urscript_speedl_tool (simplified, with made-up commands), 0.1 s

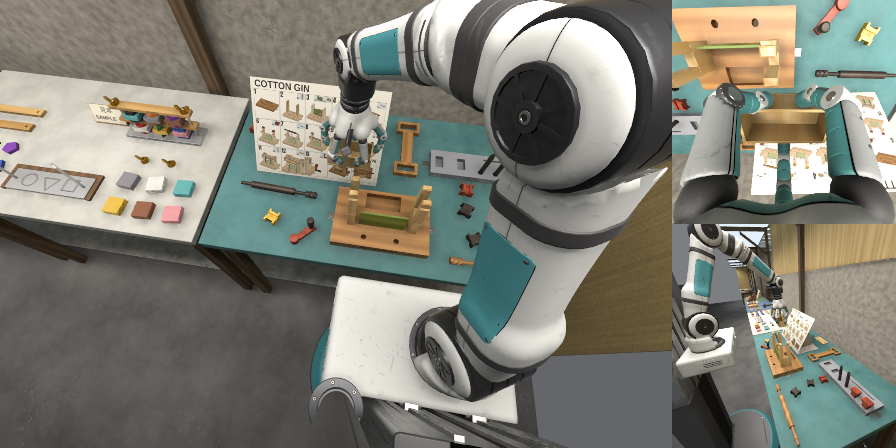R 38 581 481, -1 100 1, -43 -1 90, 75, tips 0 -34 146, 32 -10 146, 37 53 146, -22 31 146, -60 -19 146. Base. Camera 1658, 0 90 43, 100 0 0

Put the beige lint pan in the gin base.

speedl(in_tool([-0.244, -0.151, 0.006, 0.00, 0.00, 0.00]), a=5)
rq_move(158)
set_thumb([0.000, 0.000, 0.000])
set_index([0.000, 0.000, 0.000])
set_middle([0.000, 0.000, 0.000])
set_ring([0.000, 0.000, 0.000])
set_little([0.000, 0.000, 0.000])
set_base([0.000, 0.000, 0.00])
